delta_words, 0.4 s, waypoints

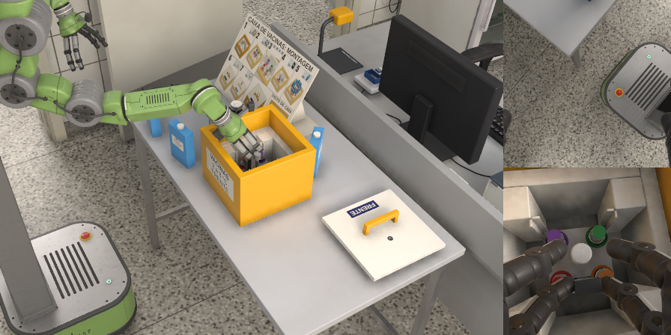R 16 1181 1349, 53 84 14, 39 -9 -92, 29, tips 18 -23 147, 18 23 146, -18 17 149, -18 -18 150. L -527 1127 1748, 37 92 -15, -35 -1 -93, 126, tips 18 74 147, 18 -74 147, -18 -74 147, -18 74 147. Base. Camera 1355, 1 68 73, 100 -1 0

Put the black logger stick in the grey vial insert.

R down 9 away 2 ccw 1 close 1i500500500m500489496r500513496 L right 0 tipaway 0 B500500500
